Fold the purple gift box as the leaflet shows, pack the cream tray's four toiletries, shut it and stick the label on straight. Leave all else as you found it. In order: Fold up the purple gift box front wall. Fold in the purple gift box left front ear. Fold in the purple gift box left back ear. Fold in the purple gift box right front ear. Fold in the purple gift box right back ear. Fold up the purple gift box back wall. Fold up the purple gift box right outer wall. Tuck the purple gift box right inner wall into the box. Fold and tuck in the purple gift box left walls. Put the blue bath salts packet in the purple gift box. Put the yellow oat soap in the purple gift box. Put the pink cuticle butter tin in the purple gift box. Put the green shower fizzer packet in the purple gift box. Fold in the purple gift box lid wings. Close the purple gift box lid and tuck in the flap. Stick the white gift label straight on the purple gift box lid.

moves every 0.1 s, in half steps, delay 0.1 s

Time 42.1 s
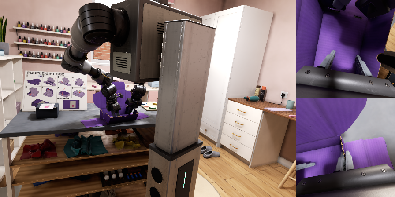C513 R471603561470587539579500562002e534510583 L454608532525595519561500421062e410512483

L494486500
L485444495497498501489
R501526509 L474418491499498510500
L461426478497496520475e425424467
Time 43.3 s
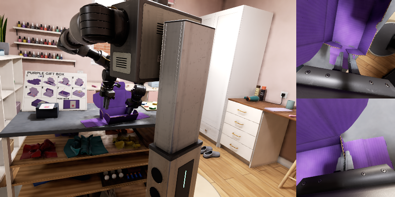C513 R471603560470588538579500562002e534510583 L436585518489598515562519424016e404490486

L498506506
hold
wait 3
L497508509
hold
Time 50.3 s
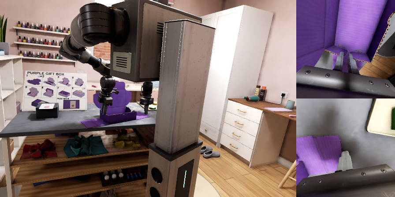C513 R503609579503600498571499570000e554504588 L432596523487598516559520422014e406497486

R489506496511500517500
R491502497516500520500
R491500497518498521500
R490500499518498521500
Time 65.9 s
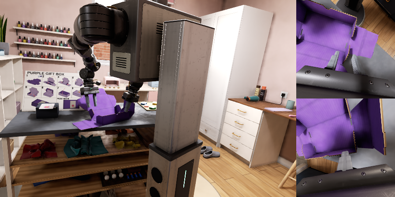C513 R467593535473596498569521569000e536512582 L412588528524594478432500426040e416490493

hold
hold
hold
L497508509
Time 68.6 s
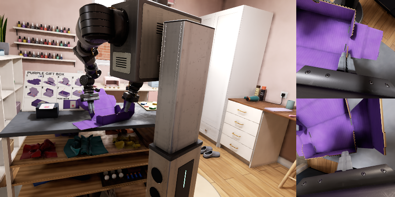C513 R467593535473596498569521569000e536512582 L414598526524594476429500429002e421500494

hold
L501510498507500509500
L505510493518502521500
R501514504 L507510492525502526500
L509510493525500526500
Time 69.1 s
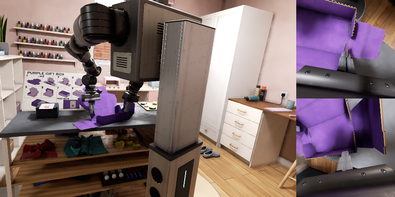C513 R467593535473596498569521569000e536512582 L415599525514598486429500429002e412495490

L509512493525500526500
L510512495523500525500
L510512495523500525500
L510514495525502526500
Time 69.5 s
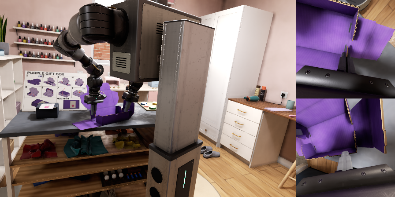C513 R467593535473596498569521569000e536512582 L416600523494600505430500429002e402492484

L510514495526502524500
L510516495526502524500e453528452
L511522493525502526500e463542455
L513524492524502523500e465548454
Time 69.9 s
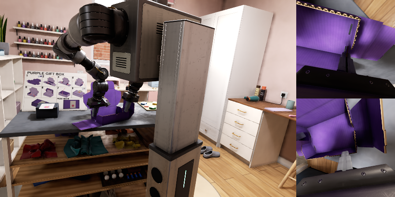C513 R467593535473596498569521569000e536512582 L418602521473592527430500429002e402499482

L510520495512502513500e461532454
hold
hold
hold
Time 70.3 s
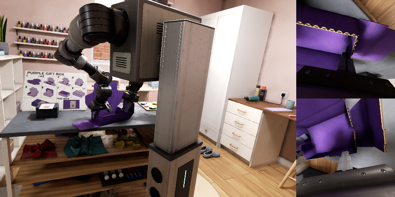C513 R467593535473596498569521569000e536512582 L419603520466588534429500429002e403503482

R507498511498512499500
R512484515496526499500
R507484522494542500500
R501494526492556499500
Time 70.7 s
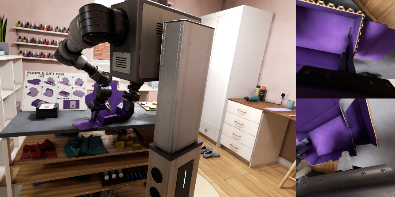C513 R468590537473596500577522559000e537511583 L419603520466588534429500429002e403503482

R497500527490562499500
R495500526490562499500e408482478
R495502526492562497500e400466484
R495500528492564497500e397464481
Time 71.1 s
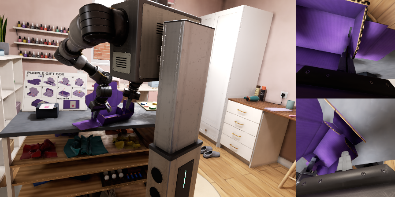C513 R468588542476597507596523512000e534508584 L419603520466588534429500429002e403503482

R495500528492564499500e398456481
R495502526490564499514e402460478
R495500526490562499500e402458476
R496500524492562499516e407468474
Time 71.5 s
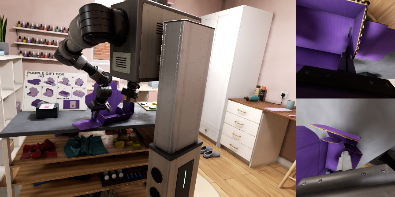C513 R467587546480597511593522471000e529502584 L419603520466588534429500429002e403503482

R496500524492560499500e408466472
R496502522492556499500e411468471
R498502518494538498500e417474471
R501504509496516499500
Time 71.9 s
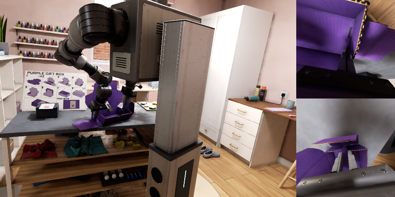C513 R466586550486598513573520435016e524496584 L419603520466588534429500429002e403503482

hold
hold
hold
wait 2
R499528504500498500500
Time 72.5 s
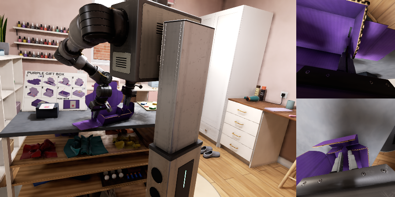C513 R466586550486598513571519432016e524496584 L419603520466588534429500429002e403503482

R495546502
R488544509500498500500
R483532519
R482530521
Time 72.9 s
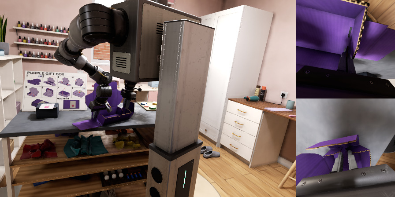C513 R465592551486598514571519433015e523500582 L419603520466588534429500429002e403503482

R485532520
R491532514
R499528508
R503524503
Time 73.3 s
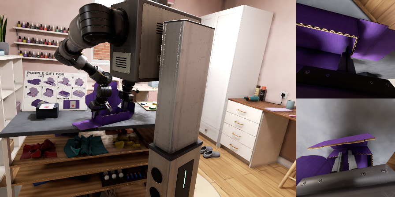C513 R461596554486598514571519433015e521502581 L419603520466588534429500429002e403503482

hold
hold
hold
L503502503500500500500
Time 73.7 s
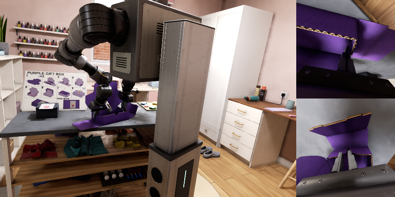C513 R461596554486598514571520433015e521502581 L419603520466588534429500429002e403504482

hold
hold
hold
L502504505500500500530
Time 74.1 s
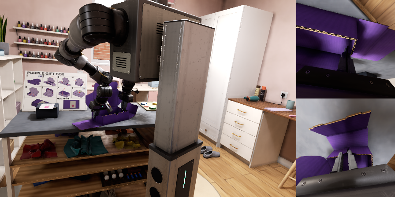C513 R461596554486598514571520433015e521502581 L419603519466588534430500429002e404504482

hold
hold
hold
hold
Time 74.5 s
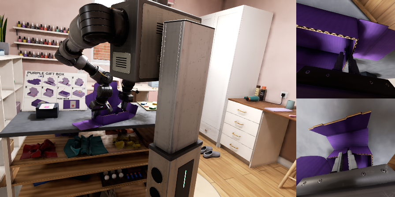C513 R460596554486598514571520433015e521502581 L419603520466588534430500429023e404504482

hold
hold
L505508498497500497500
L514512490492500493500
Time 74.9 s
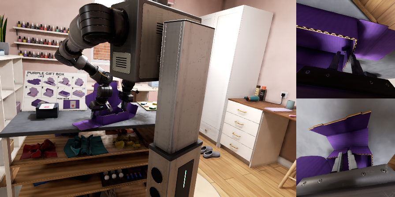C513 R460596554486598514571520433015e521502581 L420603519467588533430500429032e403504482

L518512485491498490500
L519508483492496493500
L512504489493498495500
L507504498
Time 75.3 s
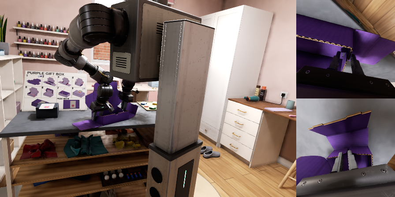C513 R460596554486598514571520433015e521502581 L423604515470591528431500427032e403504481

hold
L501506504500500500468
hold
hold
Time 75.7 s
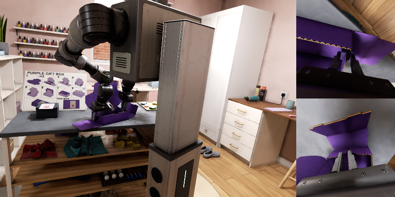C513 R460596554486598514571520433015e521502581 L423604515471592528431500427015e403504481

hold
hold
hold
L499510504
R507512505 L499516504
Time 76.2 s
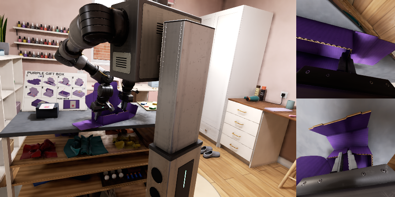C513 R460596554485598514571520433015e521502581 L423604515471592528431500427002e403504481

R511478506
R516438510498496499500 L499516504
R516414520498482506500
R522416533496466511500
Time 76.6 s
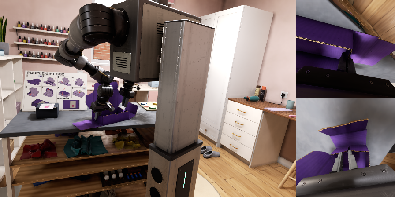C513 R462587554485598513573520435016e523498583 L424604515471591528431500428002e403504481

R527420543497454516500
R530430547495448520500e551442518
R527454543495444521500
R523484538496440522508
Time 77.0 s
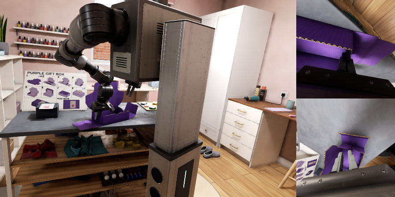C513 R468570562469595504588530462016e545487590 L424604515471591528431500428002e403504481

R518520532505440521500
R515550529517442519521
R513564528528446518500
R513566528534448518516
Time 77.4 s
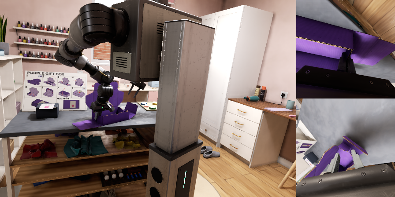C513 R473574568457590495590543505037e564490591 L424604515471591528431500428002e403504481

R513564528538452518500
R512562527542454519515e485532495
R512560525543458517500
R511554523537462515500
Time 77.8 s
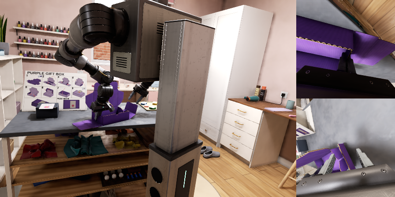C513 R476586574445584503574547548066e572498588 L424604515471591528431500428002e403504481

R505540515524474510500
R502522507511488506500
R499512504
hold
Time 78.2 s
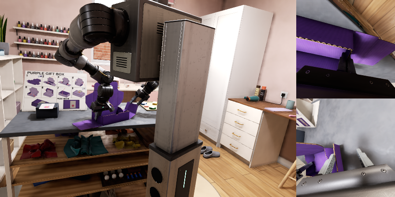C513 R477591576439579507562542566066e576503586 L424604515471591528431500428002e403504481

hold
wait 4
R495510502
hold
hold
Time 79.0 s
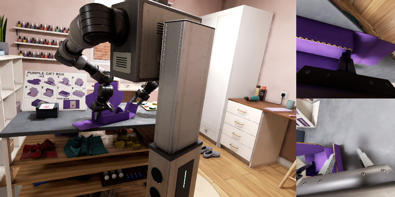C513 R477591576439579507562542566066e575503586 L424604515471591528431500427002e403504481

hold
hold
R497480497498502499500
R498458493500504500500
R514466509500504500500
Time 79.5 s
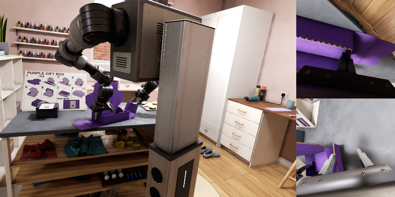C513 R476589575439579507562543566066e576502586 L424604515471591528431500428002e403504481

R528494523
R522528522
R510552514
R500546506
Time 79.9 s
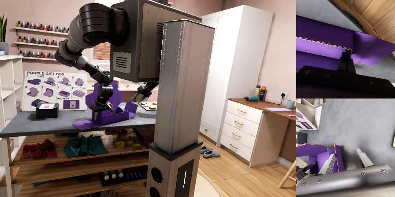C513 R481585578439578509563542565066e581499586 L424604515471591528431500427002e403504481

R497526503
R497514501
hold
hold
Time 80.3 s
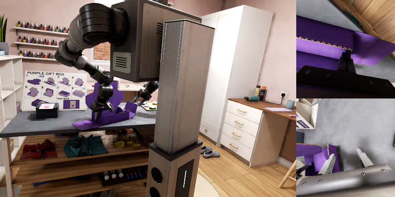C513 R481590578439578509563542565066e580502585 L424604515471591528431501428002e403504481

hold
hold
R484514490498502499500
R470520477e426512512
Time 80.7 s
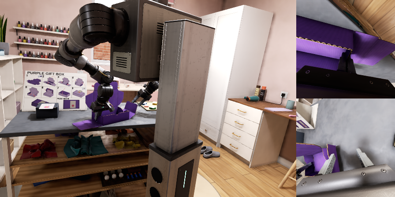C513 R481591578439579509563542565066e580502585 L424604515471591528431500428002e403504481

R460510469
R456496468500502500500
R451492464501502503500
R449494463501502504500
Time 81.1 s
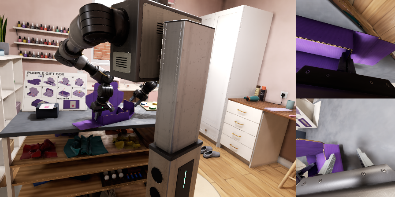C513 R472590571438578510564542564066e573504586 L424604515471591528431500428002e403504481

R452500466500502506500
R456506470500504506500
R457512472
R458514475501502504496
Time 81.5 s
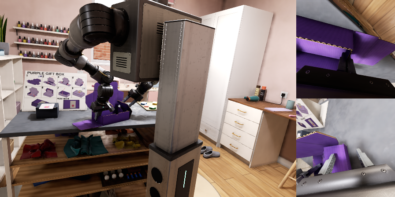C513 R463589563435575512563544563066e566509586 L424604515471591528431500428002e403504481

R462520480503502503500e408526491
R470524483506504502500e410524490
R481518493
hold
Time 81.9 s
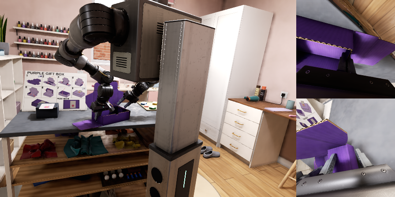C513 R455591558434573516564544564062e558513584 L424604515471591528431500427002e403504481

hold
hold
hold
hold
R499510502
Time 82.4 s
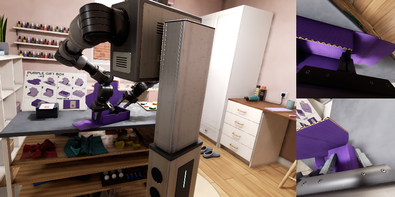C513 R455591558434573516564544564062e557514584 L424604515471591528431500427002e403504481

hold
R501512503
hold
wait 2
R490520492505500491487
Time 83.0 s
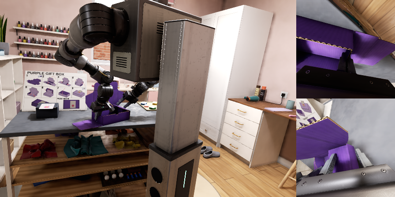C513 R455591558433573516564544564062e557514584 L424604515471591528431500427002e403504481

R483530483512500483485
R486536486518498479500
R496540499524498474492
R504540506524500473500
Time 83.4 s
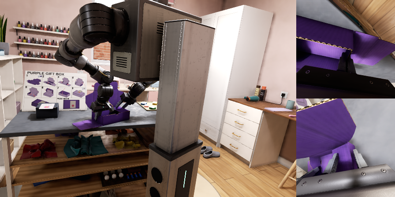C513 R453595556440577522567532567047e548515583 L424604515471591528431500427002e403504481

R504540508524500473490
R504542512524500473493
R500540511524500474490
R504528518526500475492
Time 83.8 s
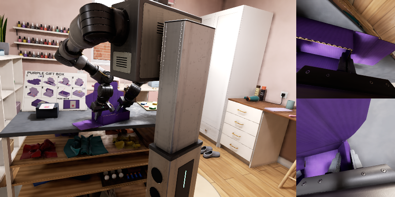C513 R454600556456581538571506571031e534517579 L424604515471591528431500428002e403504481

R507512522522500478500e406546435
R503506520514502486500
hold
hold
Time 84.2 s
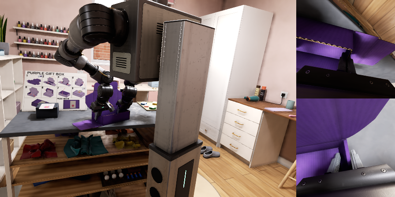C513 R455601557468581550569484570034e524522574 L423604515471591528431501427002e403504481

R503514516502500501470
hold
hold
R494518511
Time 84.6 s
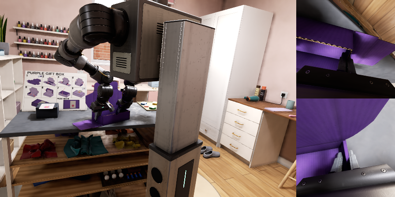C513 R456601558467580550569484570014e525522574 L423604515471591528431501428002e403504481

R492520512497504501500
R492526512488506511500
R490526511479506518500
R488522511481506517500
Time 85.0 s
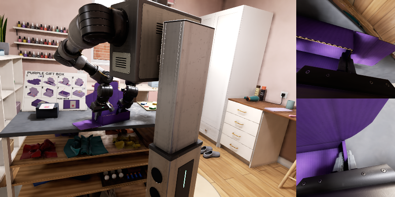C513 R457601558465581548568487572012e528520576 L423604515471591528431501428002e403504481

hold
hold
hold
R492528512500500500497
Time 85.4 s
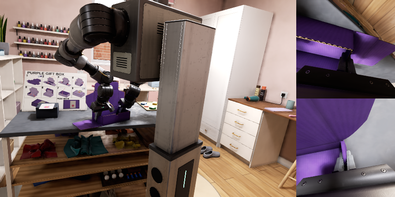C513 R456601558460581542571498571009e532518579 L424604515471591528431501428002e403504481

R494534511
R494540511498500499500
R495544509498500499507
R495544509
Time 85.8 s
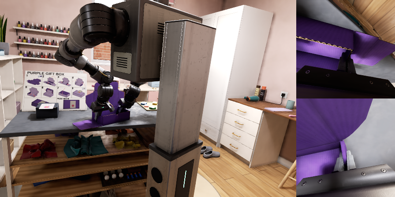C513 R456602558459581542571499570009e532517579 L424604515471591528431500428002e403504481

R495536509498498499500
R497522508497498501507
hold
hold
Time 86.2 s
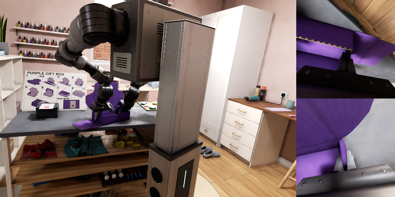C513 R456604558459581541571499571009e531518578 L424604515471591528431501428002e403504481

R497520508500500500500 L501502503500500500500
hold
R499520508500500500500
hold
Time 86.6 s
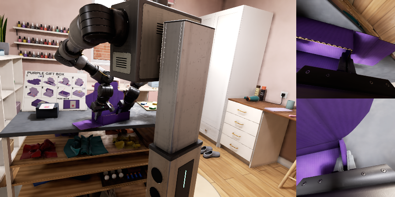C513 R455605558459582541571500571009e531518578 L424604515471591528431500428002e403504481

hold
L502504505500500500520
hold
hold
hold
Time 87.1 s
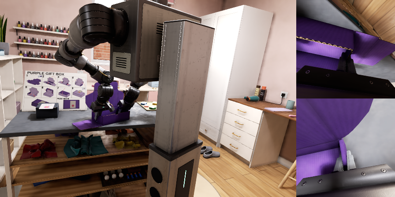C513 R455605558459582541571500571009e531518578 L424604515471591528431500427011e404504482

hold
hold
L502496501498500499500
L510468489496500499500
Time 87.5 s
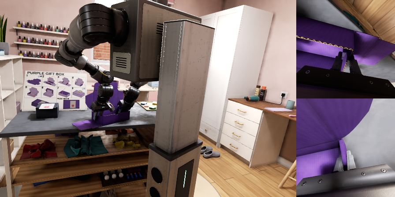C513 R455605558459582541571499571009e531518578 L424603515471591528431501427022e404504482

L509444475495502496500
R501520509 L482446462489504490500
L451462451481506483496
L433484445476508479500
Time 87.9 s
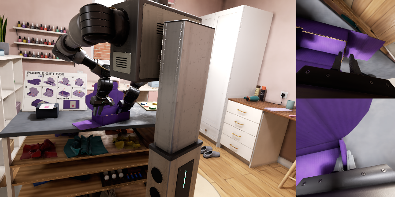C513 R455605558459582541571500571009e531518578 L422593508476594524430500429022e394494477

L425506442474510476478
L426528444474508476500e400490361
L433544449478508479500
L438554453479508482500
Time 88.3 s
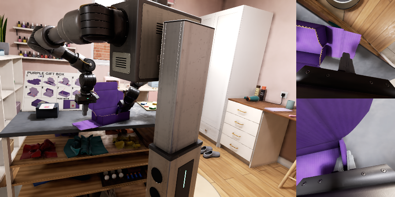C513 R455605558459582541571499571009e531518578 L407594495492599508426499433000e380491460

L448552461482506485500
L467534478489502490500
L488516492
L499506502
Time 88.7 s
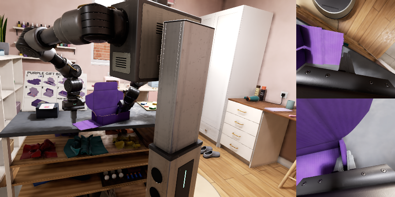C513 R455605558459582541571499571009e531518578 L398603488502600498423500436000e378495454

L501504504
hold
hold
hold
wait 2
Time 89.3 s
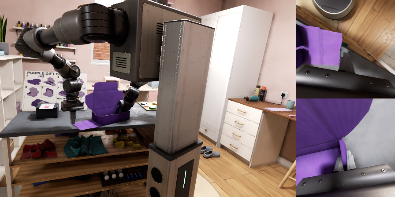C513 R455605558459582541571499571009e531518578 L397603487502600498424500436000e377495454

hold
L502504505
hold
L502502505
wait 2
L504526508498502499500
